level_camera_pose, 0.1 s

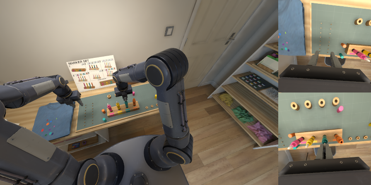R -102 574 385, 0 100 0, 96 0 28, 6. L -421 558 321, 1 100 0, 96 -1 29, 40. Base. Camera 758, 0 79 61, 100 0 0
R474644346500600500596500528006 L395640330501600500596499529040 B500500500

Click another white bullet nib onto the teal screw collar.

R474645346500600500596500528000
